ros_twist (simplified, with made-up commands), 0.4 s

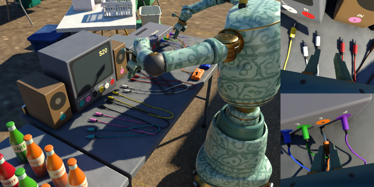R 614 -343 48, 38 0 -93, 0 -100 0, 11. L 565 283 74, 37 -1 -93, 2 -100 2, 32. Base. Camera -148 1225 804, 47 -66 -59, -84 -55 -4

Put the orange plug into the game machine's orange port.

right_twist: {linear: {x: 0.028, y: -0.008, z: 0.000}, angular: {x: 0.00, y: 0.00, z: 0.00}}
right_gripper: {position: 0.000}
left_twist: {linear: {x: 0.000, y: 0.000, z: 0.000}, angular: {x: 0.00, y: 0.00, z: 0.00}}
left_gripper: {position: 0.032}
cmd_vel: {linear: {x: 0.000, y: 0.000}, angular: {z: 0.000}}
